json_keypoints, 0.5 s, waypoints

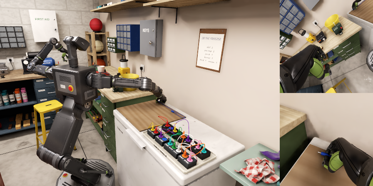R 612 -426 6, 20 36 -91, 87 -50 0, 1, tips 18 34 106, 19 56 107, 6 43 72, -10 41 64, -21 40 58. L 296 397 373, 0 2 -100, -87 49 1, 11, tips 18 -28 106, 17 -66 108, 6 -43 74, -10 -40 66, -21 -39 59. Base. Camera -858 -1055 686, 81 47 -34, 50 -87 0
{"right": {"points": [587.2, -469.6, 115.2, 602.6, -420.9, 6.1, 620.8, -431.4, 6.0], "thumb": [17.6, 33.6, 105.8], "index": [18.7, 55.7, 107.3], "middle": [6.4, 43.4, 72.4], "ring": [-10.1, 40.5, 64.3], "little": [-21.5, 39.5, 58.1]}, "left": {"points": [295.9, 394.5, 492.8, 282.2, 404.3, 372.9, 309.5, 388.9, 372.6], "thumb": [17.5, -28.3, 106.4], "index": [17.3, -65.8, 107.9], "middle": [6.5, -43.4, 74.5], "ring": [-9.7, -40.5, 65.8], "little": [-21.0, -39.2, 59.4]}, "base": [0.0, 0.0, 0.000]}

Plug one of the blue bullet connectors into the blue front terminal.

{"right": {"points": [589.7, -467.4, 150.1, 603.6, -421.4, 39.7, 621.1, -431.2, 39.6], "thumb": [18.1, 41.4, 102.8], "index": [20.7, 48.4, 103.5], "middle": [6.5, 43.5, 66.7], "ring": [-10.0, 40.5, 58.8], "little": [-20.9, 39.9, 54.0]}, "left": {"points": [295.9, 394.6, 492.7, 282.1, 404.4, 372.9, 309.6, 388.8, 372.6], "thumb": [17.5, -28.4, 106.4], "index": [17.3, -65.9, 107.9], "middle": [5.7, -43.5, 75.1], "ring": [-9.7, -40.4, 65.8], "little": [-21.6, -39.4, 59.3]}, "base": [-0.1, -0.2, 0.000]}
